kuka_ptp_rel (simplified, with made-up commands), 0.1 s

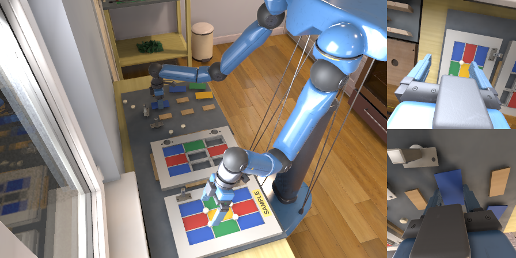R joints 22 28 66 0 -94 -20, 565 -415 34, 0 0 -100, -4 -100 0, 54. L joints 22 18 118 1 -113 -22, 528 398 238, 37 14 -92, 3 -99 -14, 94. Torso joints 730. Base. Camera 701 870 1152, -17 -67 -72, -96 26 -1

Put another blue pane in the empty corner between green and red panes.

R: PTP_REL {A1 -0.52, A2 -1.25, A3 3.53, A4 -0.01, A5 -2.25, A6 0.52}
R: GRIP(44.6)
L: PTP_REL {A1 0.08, A2 -0.03, A3 0.06, A4 0.06, A5 -0.02, A6 -0.04}
